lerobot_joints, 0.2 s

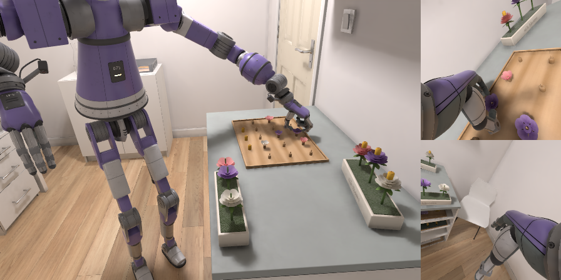R joints 0 96 -1 136 49 -53 63, 379 -302 273, 0 0 -100, 100 0 0, 96, tips 15 -12 123, 21 106 124, 4 106 125, -13 107 122. L joints 21 62 -26 62 59 -25 18, 410 578 25, 1 0 -100, -92 -39 0, 22, tips 16 -20 107, 17 -71 108, 6 -43 74, -10 -40 66. Torso joints 508. Base. Camera 994 -301 542, -72 52 -47, 61 79 -6
{"right_j1.pos": 0.2, "right_j2.pos": 96.0, "right_j3.pos": -0.9, "right_j4.pos": 136.1, "right_j5.pos": 49.2, "right_j6.pos": -53.5, "right_j7.pos": 62.9, "right_grip.pos": 100, "right_thumb_x.pos": 14.9, "right_thumb_y.pos": -12.0, "right_thumb_z.pos": 123.1, "right_index_x.pos": 21.1, "right_index_y.pos": 105.6, "right_index_z.pos": 124.2, "right_middle_x.pos": 3.9, "right_middle_y.pos": 106.3, "right_middle_z.pos": 125.3, "right_ring_x.pos": -12.5, "right_ring_y.pos": 106.7, "right_ring_z.pos": 121.6, "left_j1.pos": 20.7, "left_j2.pos": 61.8, "left_j3.pos": -26.3, "left_j4.pos": 62.5, "left_j5.pos": 59.2, "left_j6.pos": -25.0, "left_j7.pos": 17.9, "left_grip.pos": 23, "left_thumb_x.pos": 16.4, "left_thumb_y.pos": -20.2, "left_thumb_z.pos": 106.7, "left_index_x.pos": 16.8, "left_index_y.pos": -71.1, "left_index_z.pos": 108.0, "left_middle_x.pos": 6.2, "left_middle_y.pos": -43.4, "left_middle_z.pos": 73.7, "left_ring_x.pos": -9.7, "left_ring_y.pos": -40.2, "left_ring_z.pos": 65.8, "t1.pos": 508.0, "forward.pos": 0.0, "left.pos": 0.0, "turn_left.pos": 0.0}

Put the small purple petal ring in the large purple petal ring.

{"right_j1.pos": 0.3, "right_j2.pos": 96.0, "right_j3.pos": -0.9, "right_j4.pos": 136.1, "right_j5.pos": 49.2, "right_j6.pos": -53.5, "right_j7.pos": 62.9, "right_grip.pos": 100, "right_thumb_x.pos": 14.9, "right_thumb_y.pos": -12.0, "right_thumb_z.pos": 123.1, "right_index_x.pos": 21.1, "right_index_y.pos": 105.6, "right_index_z.pos": 124.2, "right_middle_x.pos": 3.9, "right_middle_y.pos": 106.3, "right_middle_z.pos": 125.3, "right_ring_x.pos": -12.6, "right_ring_y.pos": 106.7, "right_ring_z.pos": 121.6, "left_j1.pos": 20.3, "left_j2.pos": 62.3, "left_j3.pos": -26.0, "left_j4.pos": 63.4, "left_j5.pos": 58.9, "left_j6.pos": -25.3, "left_j7.pos": 18.7, "left_grip.pos": 19, "left_thumb_x.pos": 16.4, "left_thumb_y.pos": -23.2, "left_thumb_z.pos": 105.6, "left_index_x.pos": 16.9, "left_index_y.pos": -68.4, "left_index_z.pos": 106.0, "left_middle_x.pos": 6.2, "left_middle_y.pos": -43.4, "left_middle_z.pos": 71.2, "left_ring_x.pos": -9.7, "left_ring_y.pos": -40.2, "left_ring_z.pos": 63.4, "t1.pos": 507.9, "forward.pos": 0.0, "left.pos": 0.0, "turn_left.pos": 0.0}
